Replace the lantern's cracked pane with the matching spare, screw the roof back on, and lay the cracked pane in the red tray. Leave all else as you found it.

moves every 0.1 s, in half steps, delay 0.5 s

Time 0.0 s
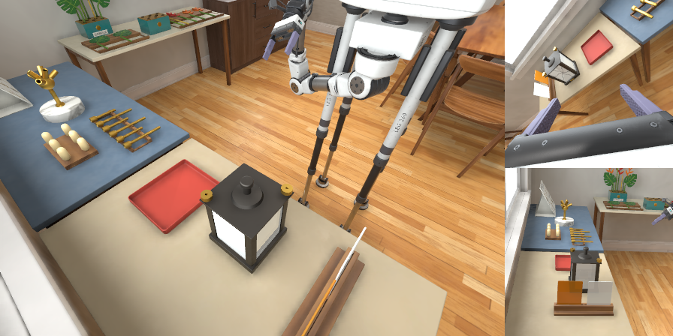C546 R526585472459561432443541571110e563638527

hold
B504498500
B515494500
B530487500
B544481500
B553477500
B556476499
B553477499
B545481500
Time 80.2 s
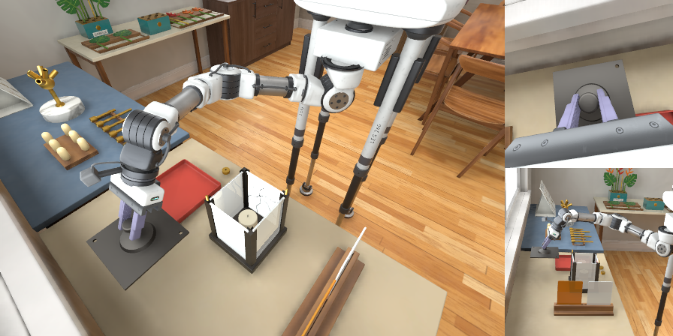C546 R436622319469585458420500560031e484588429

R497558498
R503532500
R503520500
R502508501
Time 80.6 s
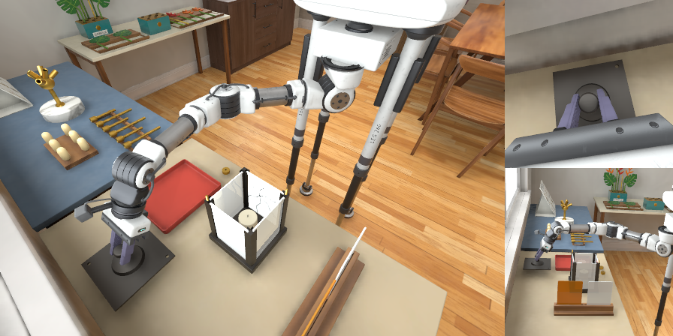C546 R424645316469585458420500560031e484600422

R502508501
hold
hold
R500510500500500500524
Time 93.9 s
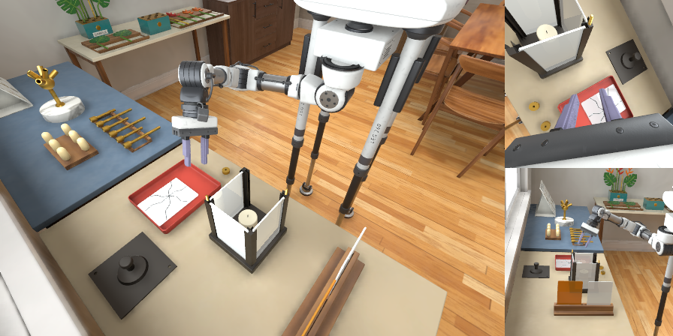C546 R468618373492588453420466450035e492606479

R614472430486540479500
R613480429485540478500
R614490427486540476500
R612500426487540477500
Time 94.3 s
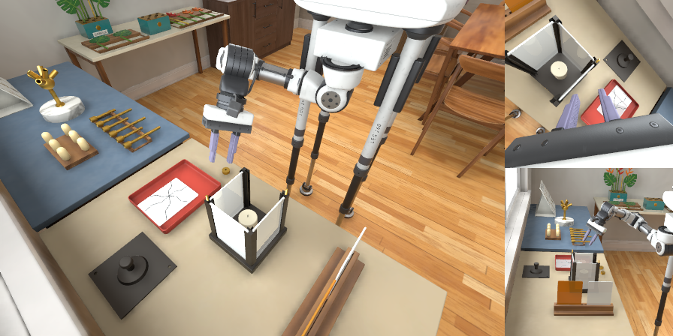C546 R488606362478588457409466477035e489589470

R611508425488540480500e511466373
R608516425491538485500e518480358
R607526426492538488500e525498346
R602536426493538492500e539500345
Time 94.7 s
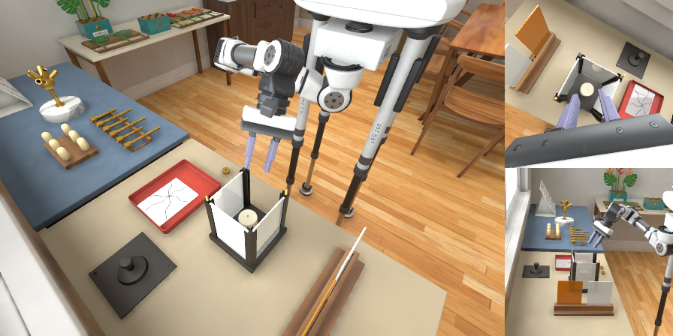C546 R510600348477587456403477507035e487576452

R598544427494538495500e553496353
R586548433495532496500
R570546443494526498500
R548536459494518498500
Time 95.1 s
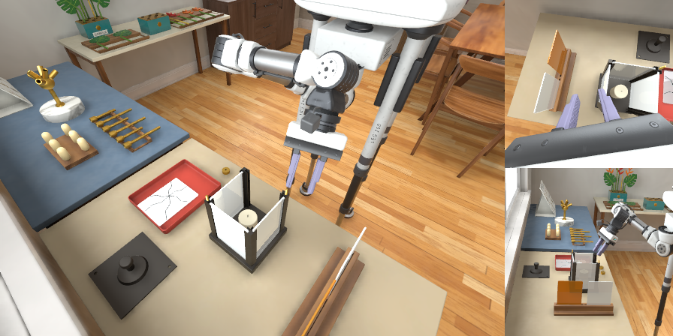C546 R532601333476586455406492534035e489568428

R530526475497510498500
R513514490
R502506497498502499500
R500500500
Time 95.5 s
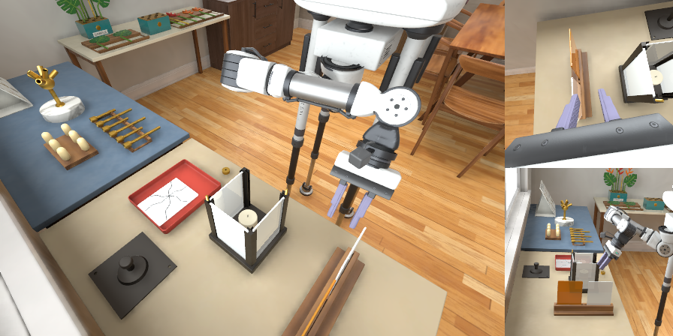C546 R550608320469586458416496555035e499567399

hold
hold
R494518495
R489538488500498497500
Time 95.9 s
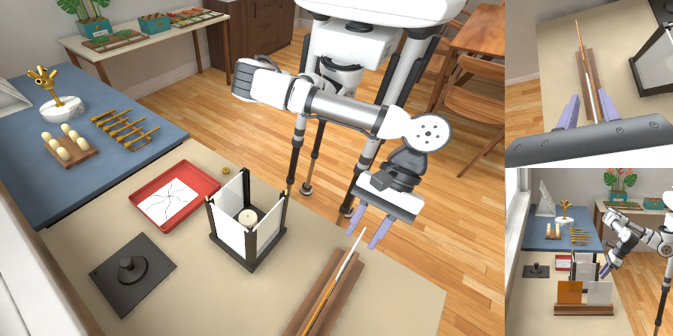C546 R559615313466585460423499564035e505567389

R486552486498500496500
R486550486495500496500
R487544487497500498500
R489538488
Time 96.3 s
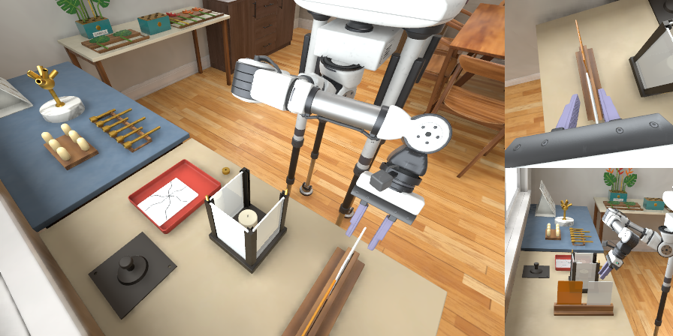C546 R559615313466585459423500564035e505567389

R492524494498500499500
hold
hold
R502498501500500500465
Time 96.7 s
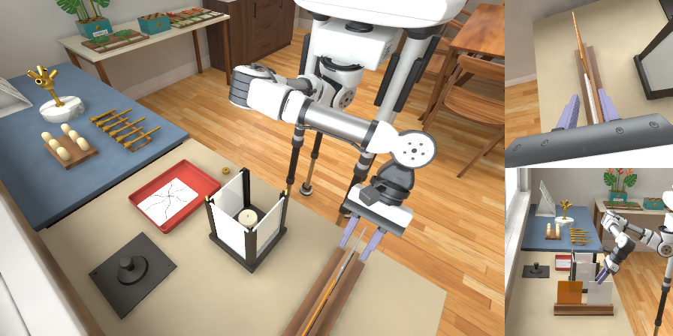C546 R556624310467585458423502564035e503572389

hold
hold
hold
hold
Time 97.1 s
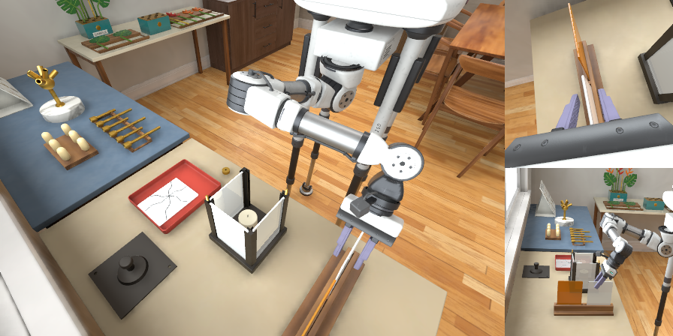C546 R555629309468585457423504564035e502575389

hold
hold
hold
R498472499
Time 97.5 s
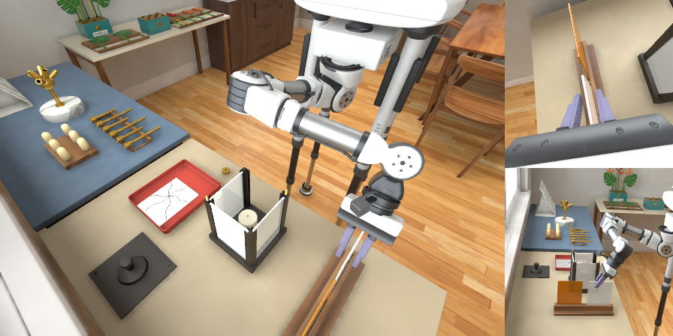C546 R555629309468585457423504564018e502575389

R497440500500498500500
R493406505500486500500
R489390514500472500500
R477378525500454500500e467484571
R467374535500440500500e456504585
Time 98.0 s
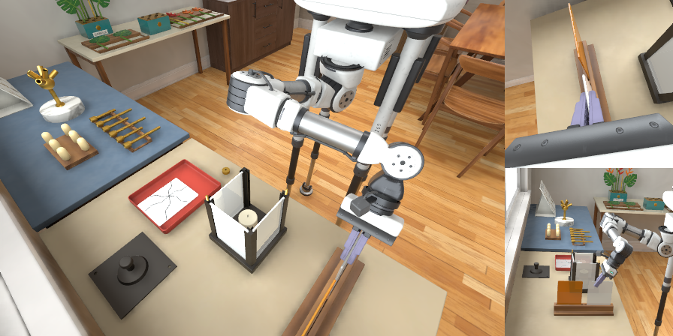C546 R555629309468585457423504564004e502575389

R458378546500428500500e452522590
R452382554500424503500e455532582
R445390563500422503500
R440400570499422502500
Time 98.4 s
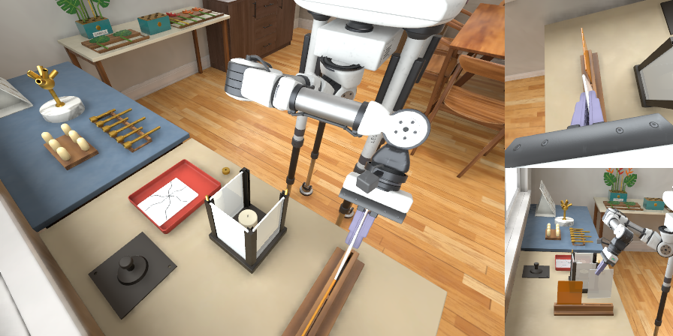C546 R553610311474585454416503554004e501569394

R431416581499420502500
R425432588499422502500
R417462598499424502500e481530569
R416492599499430502500e487508594
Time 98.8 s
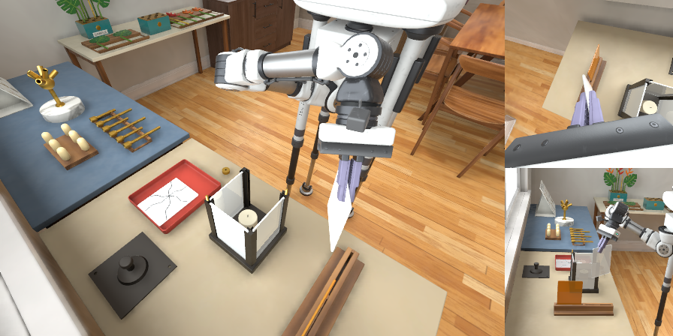C546 R545586321498585447400502508004e492572411

R426528587499438502500e490514597
R445554566500450500500e493524576
R470558535503470500500e496526547
R489544514502488501500
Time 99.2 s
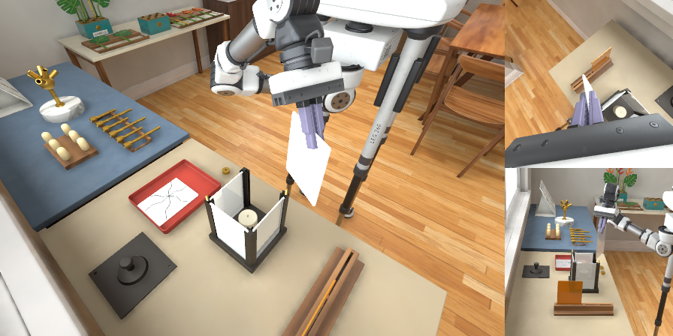C546 R531570337524585453411501455004e486581422

R499522502
hold
hold
hold
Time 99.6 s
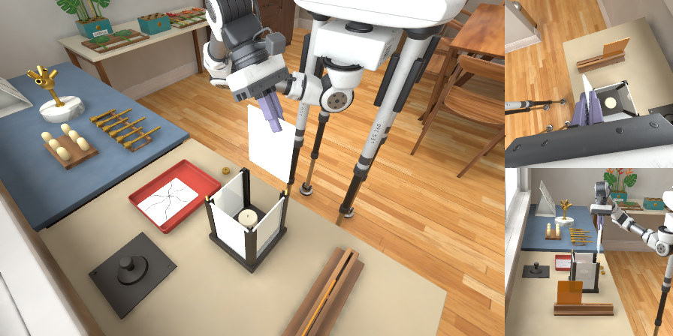C546 R518576353540584465435500424004e484585439

R502516501
R502532501
R499538502
R499532502500498500500
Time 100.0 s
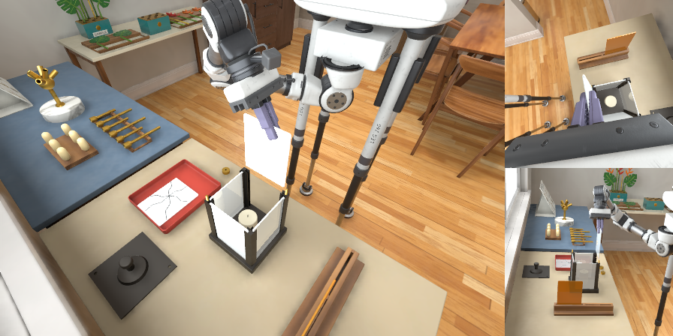C546 R518580353541585466436500423004e484588443

R500536500
R500546500
R500566500
R499586502
R500598500
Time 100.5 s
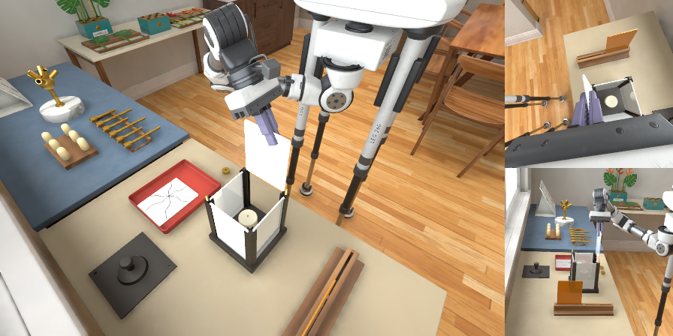C546 R518585353541585466436500423004e483591444

R500598500
R502594501
R502588501
R500568500
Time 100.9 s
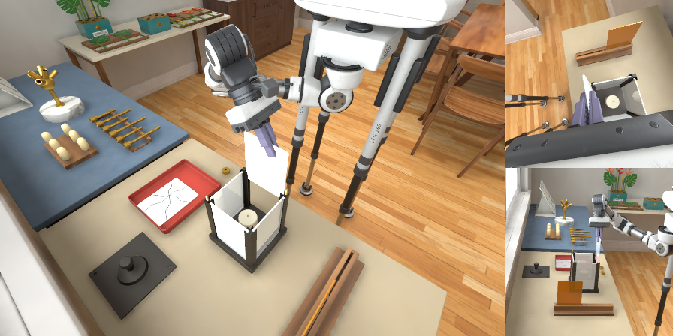C546 R518595353541585466437500422004e483598446

R500546500
R500528500
R499520502
R499512502
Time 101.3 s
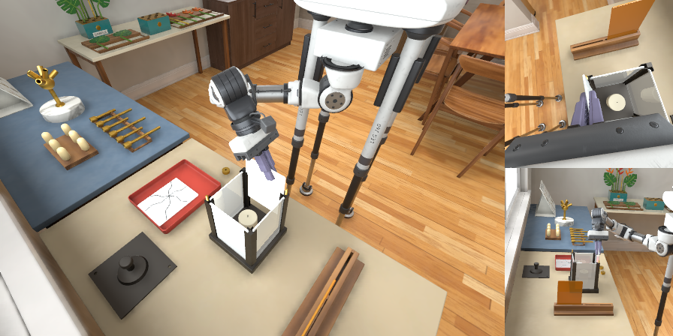C546 R518614353541585466437500422004e484611450

hold
R500504500
hold
hold
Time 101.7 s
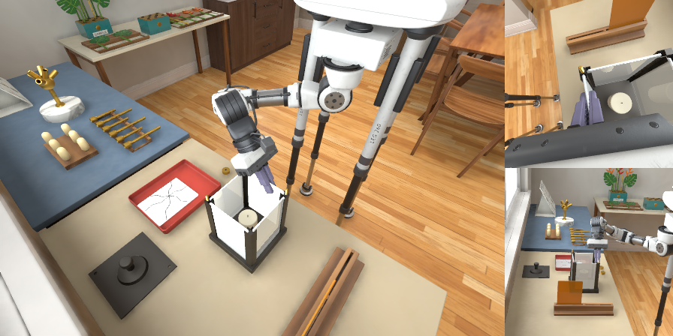C546 R518625353541585466437500422004e485618452

R500504500501500498526
hold
hold
R500502500500500500500
hold
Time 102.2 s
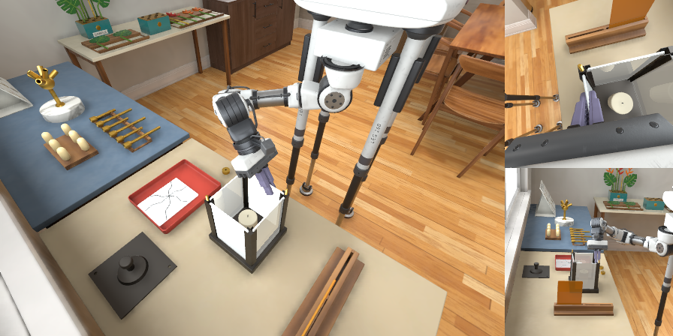C546 R518626353541585466437500422004e485619453

hold
R500486500
R500460500
R496436499500502500500
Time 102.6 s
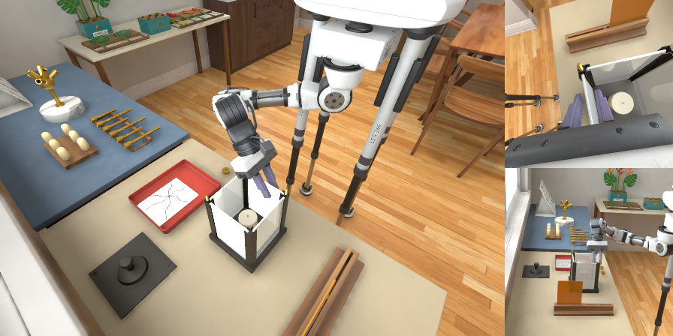C546 R518627353541585467437500422029e485619453

R490424497503508500500
R467422487505518507525
R436426472509532515500
R401438460509546525500
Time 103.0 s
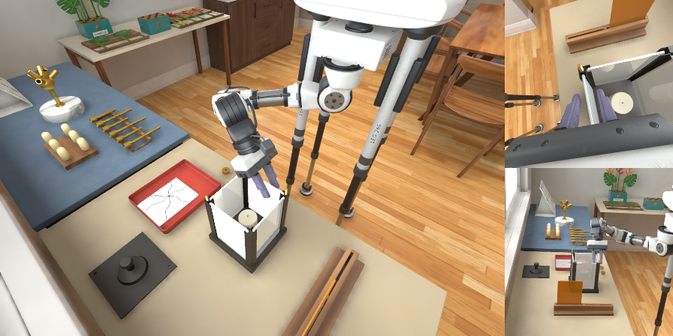C546 R518626353541585467437500422030e485618452

R381458454506554531500
R368480451502560532500
R363502450499562530500
R364520453497562523500
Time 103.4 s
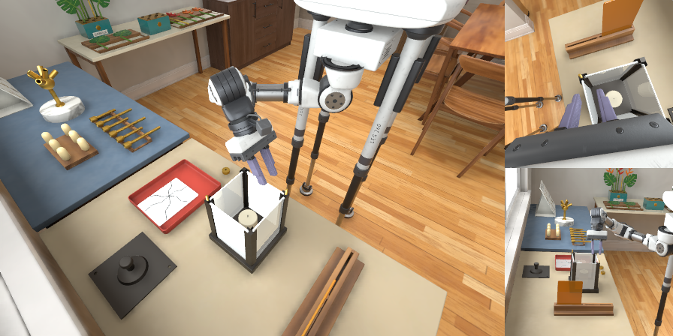C546 R513610352536587466431500428030e483608450

R368536457494562513500
R374550459492560507500
R379562460490558500500
R385572462487556494500
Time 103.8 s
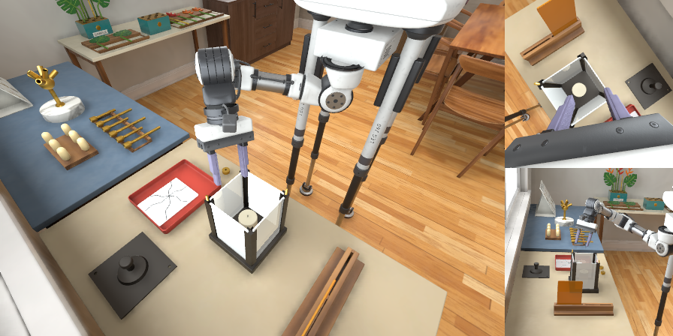C546 R490603343505592462410487458055e483590446

R392580465483556492500
R398588468482552491500
R402594469482550491500
R411596473483544489500
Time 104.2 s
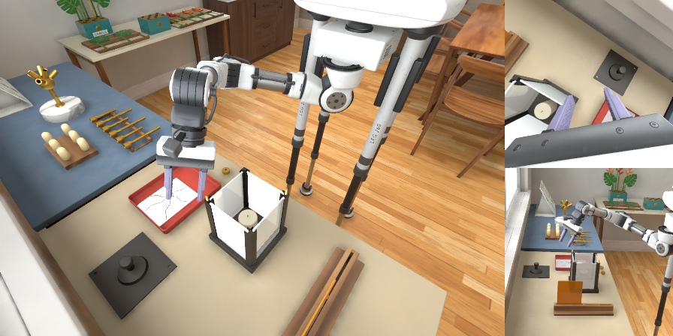C546 R465609334481590462402479498055e484587442

R422592476483540489500
R441580481486530492500
R461560485491520495500
R479538491495512496500
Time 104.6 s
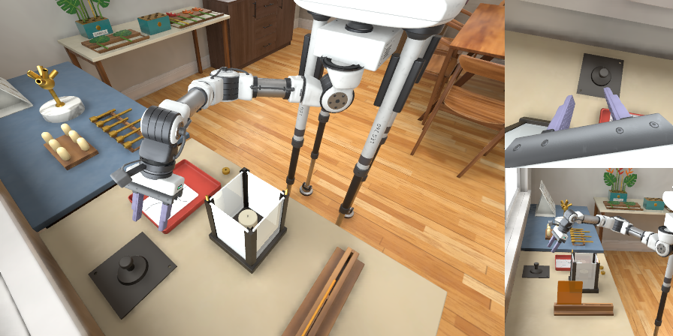C546 R444624327473588460407487535055e483594436

hold
hold
hold
hold
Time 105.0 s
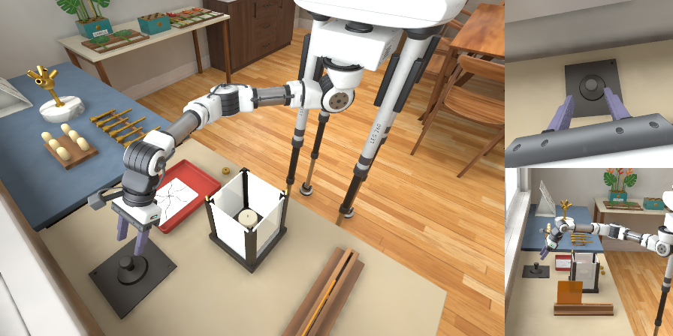C546 R429640322469586459418498557055e483603429

R493518492
R488534486
R486546479
R485542480
R486538482
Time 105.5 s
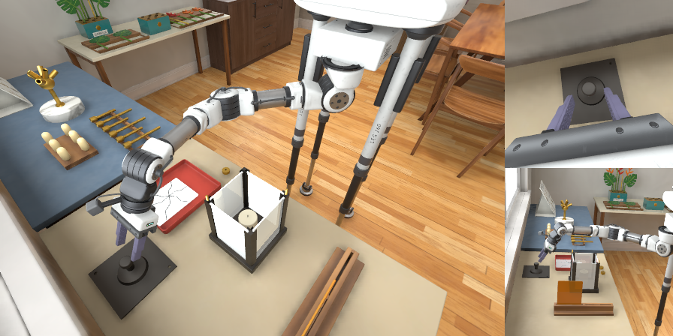C546 R428644322469586459420500561055e483606427

R487534484
R493522489
hold
hold
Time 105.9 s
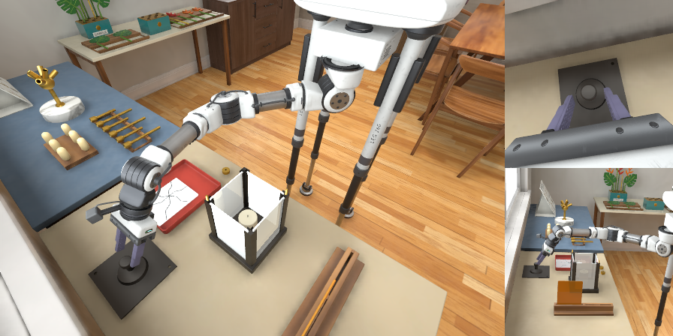C546 R426649319469586459420500561055e484608424

R500498500499500502460
R500500500500500500460
R500500500500500500460
hold
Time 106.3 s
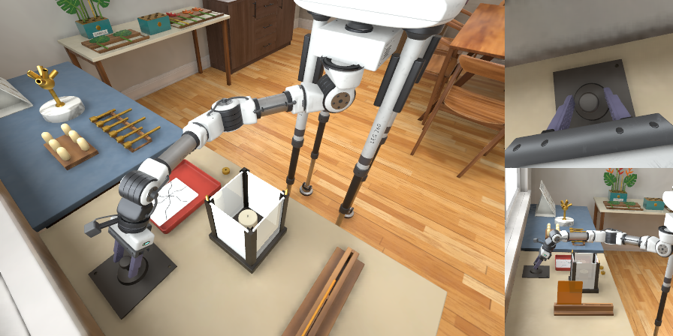C546 R423656316469586459420500560055e485611419

R500500500500500500460
R500500500500500500468
hold
hold
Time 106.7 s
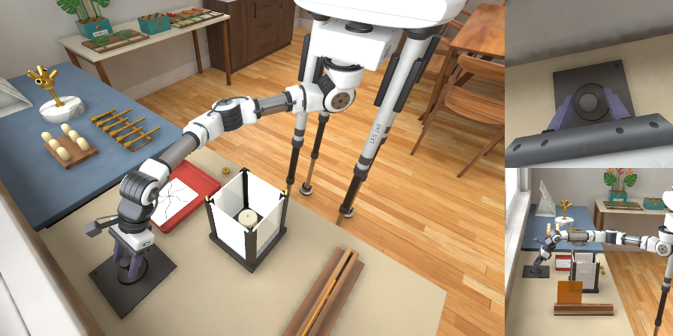C546 R423656316468585459420500560055e485611420

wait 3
R500472500
R503442500
R513404503
R531386509
R546376516e493450528
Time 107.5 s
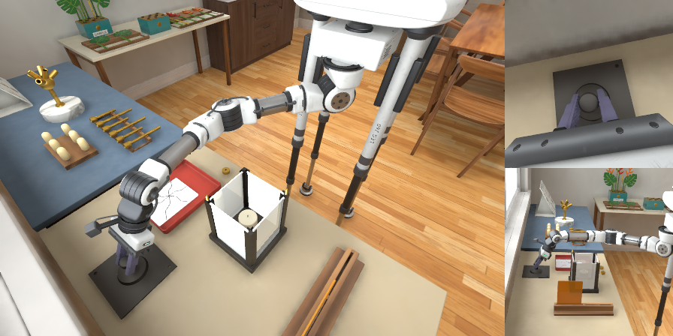C546 R423656316468585459420500560031e485611420

R558378520e495452535
R571384523
R579388527
R586394527
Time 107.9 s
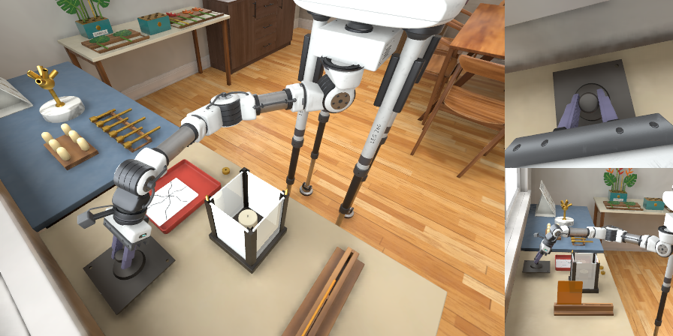C546 R425644316469586459420500560031e484606420

R590398531
R598408534
R604416536
R610428539
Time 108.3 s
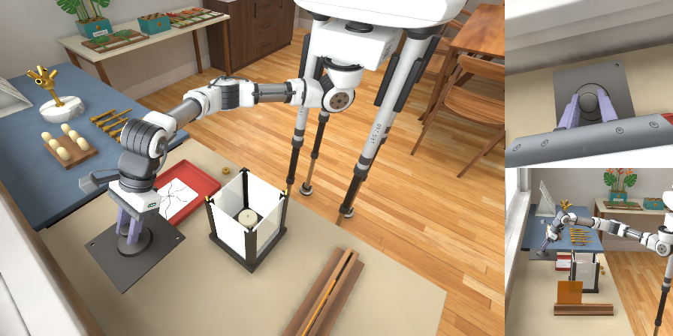C546 R437621320468585459420500560031e483596426

R616438541498498499500
R622456543
R625476545
R623506544
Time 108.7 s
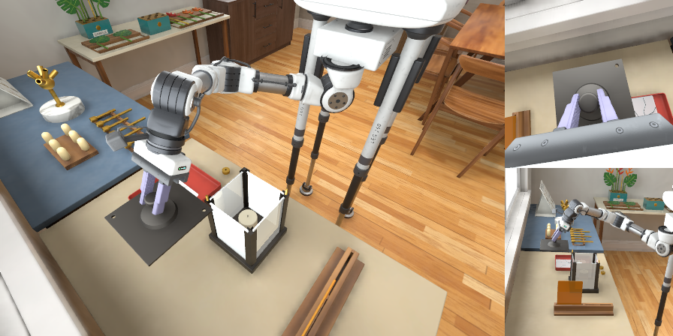C546 R456602327468585459420499560031e484586434

R616532541
R585552532e495522516
R551560520
R521552509
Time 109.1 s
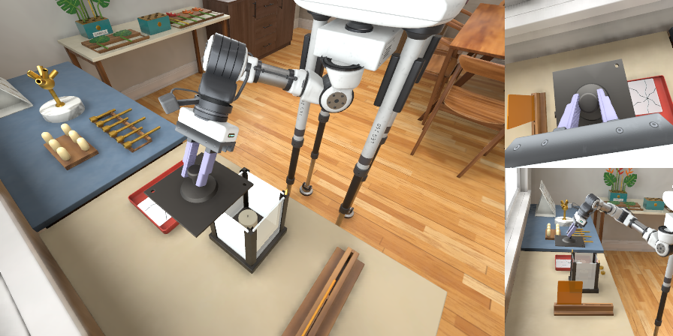C546 R479591335468585458420500560031e485578441

R508534503
R502514501
hold
hold
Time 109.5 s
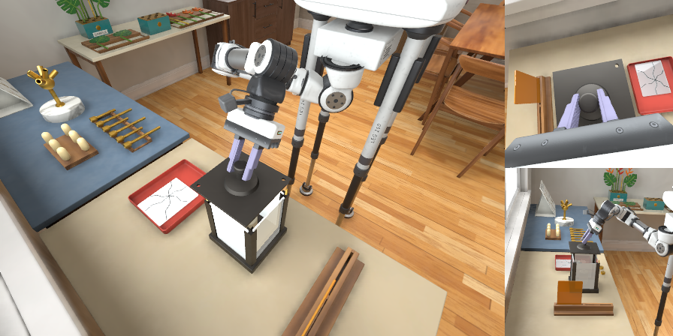C546 R499598342468585458420499560031e486578445

hold
R502504501
R502510501500502500500
R502516501
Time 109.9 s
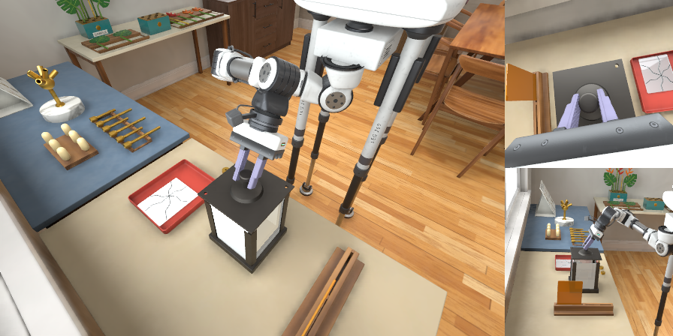C546 R500605343469585458420500560031e485582446

R500516500
R500520500
R499520502
R502512501
hold
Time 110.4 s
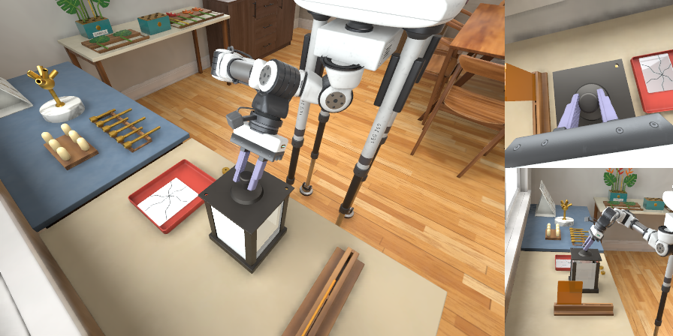C546 R500607343468585459420500560031e485583447

R502502501
hold
hold
R500504500500500500524
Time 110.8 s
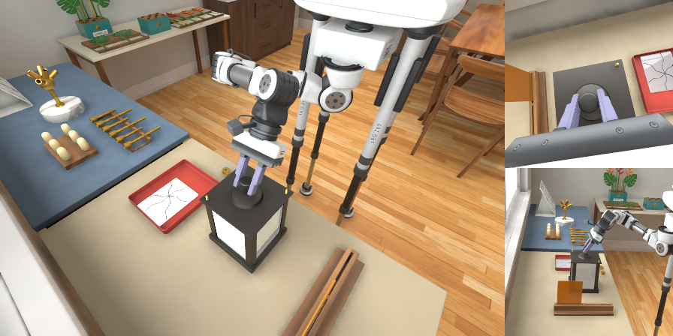C546 R500610343468585459420500560031e484585447

hold
hold
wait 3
R502486501
R505460507
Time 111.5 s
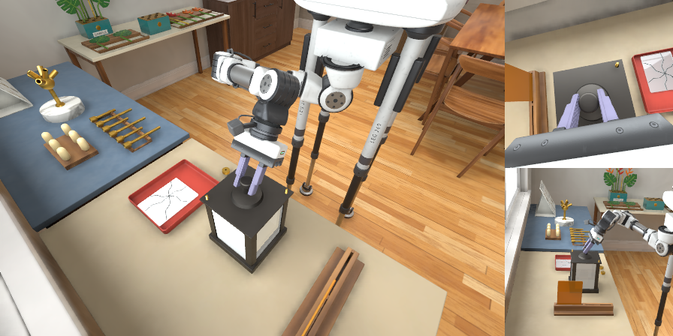C546 R500611343468585459420500560039e484585447

R508438516502498501500
R509430525503492502500
R501438544508484506490
R488454573514472511500
R476482601522462517500
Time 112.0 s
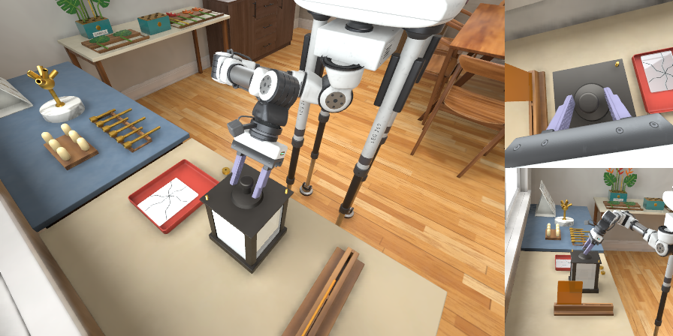C546 R500610343468585459420500561055e484585447

R466514616530456524500
R461544617533452529500e533518616
R457566612536448531500e540524614
R459582603539446531500
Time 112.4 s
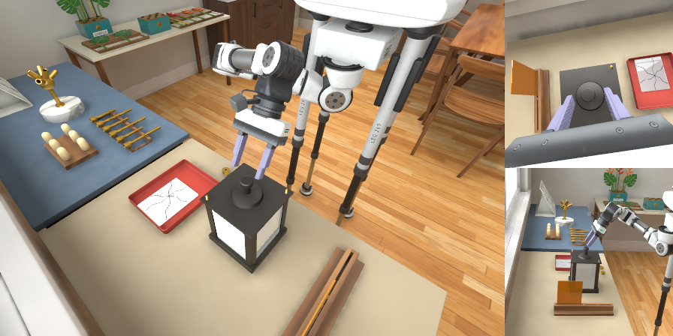C546 R502598348469586459417497556055e486579450

R461596591540444527500
R464604584540440517500
R468608579543440504500
R472614574546440488500
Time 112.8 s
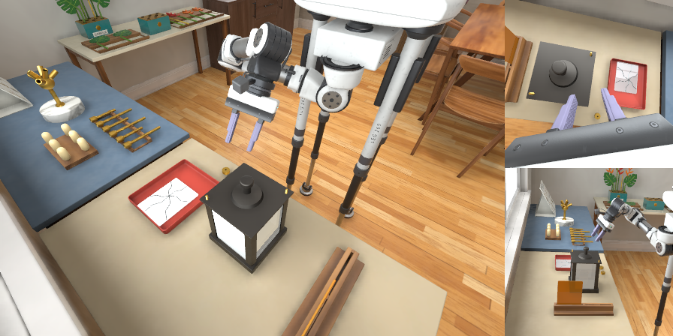C546 R496599369466588465407475528045e490582469

R475618567544440474500
R480616561539442464500
R485610554533448462500
R488592541524458470500
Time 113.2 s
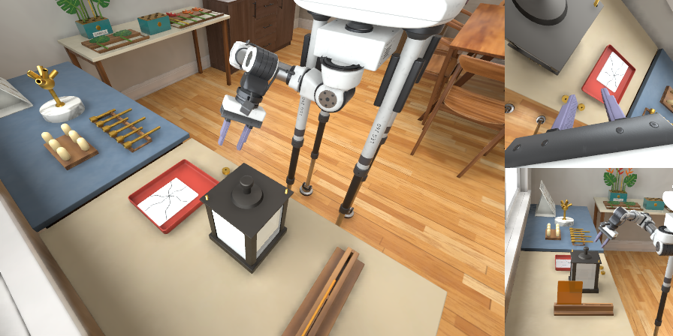C546 R488617388462589475411457483045e498593488

R492566527512472482500e501530498
R494536513505484491500e501522498
R498516506e502510501
Re500500500
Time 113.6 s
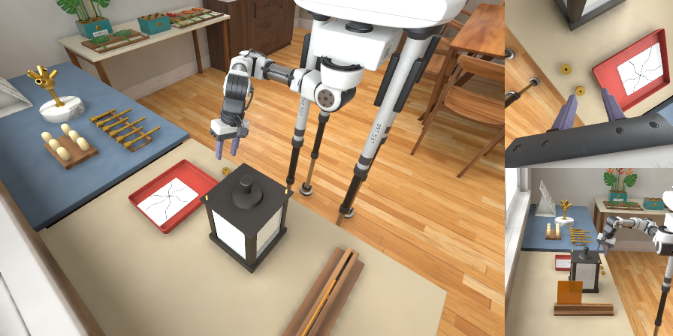C546 R482640402483598491423481439045e502603495

hold
hold
R498520499
R500540497
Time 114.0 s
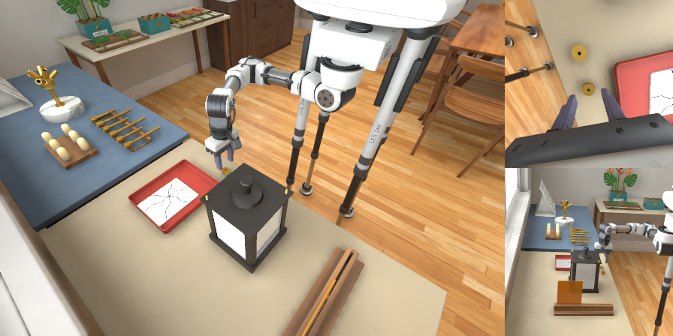C546 R481654408500600500437500423045e502609495

R501552498
R500544500
R500528500
hold
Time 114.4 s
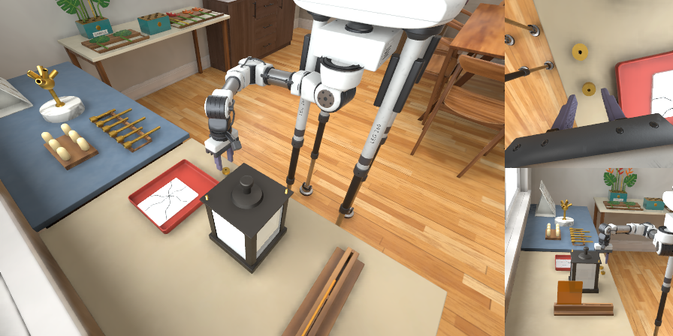C546 R480655408500600500437500422045e502609495

hold
R500500500500500500460
R500500500500500500460
R500500500500500500460
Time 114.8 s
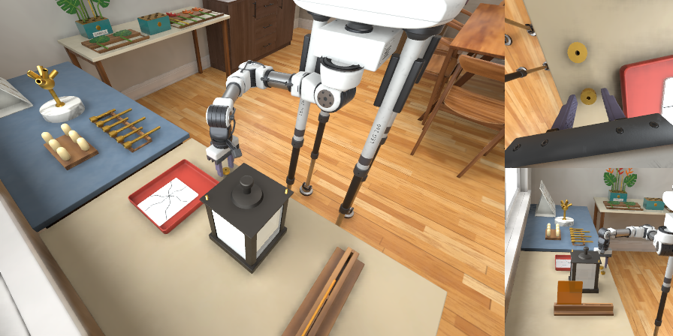C546 R480663408500600500437500422045e503613495

R500498500500500500465
hold
hold
R500500500
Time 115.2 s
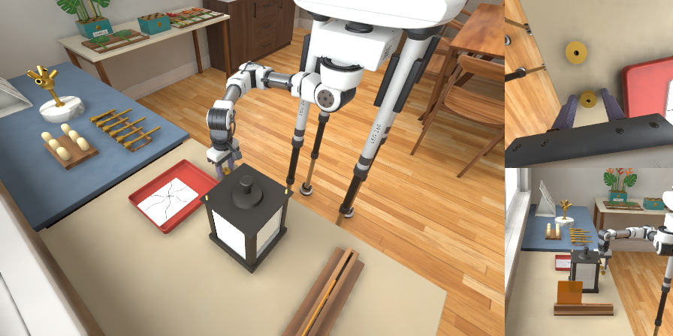C546 R480665408500600500437500422045e503613495

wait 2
R500472500
R500440497500496503500e494474498
R496406486498476512500e489458494
R492388471495454522500e486446486
R490376451494434533500
